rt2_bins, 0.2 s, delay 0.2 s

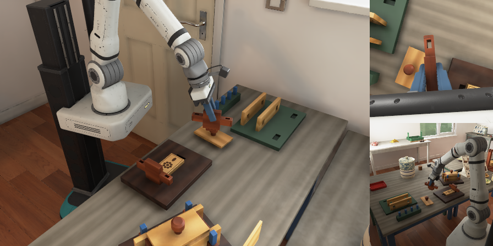R 540 -123 155, 37 3 -93, 8 -100 0, 17. Base. Camera 738 -940 723, -28 76 -58, 94 34 0

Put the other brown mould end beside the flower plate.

0 108 105 117 127 129 107 254 128 128 128
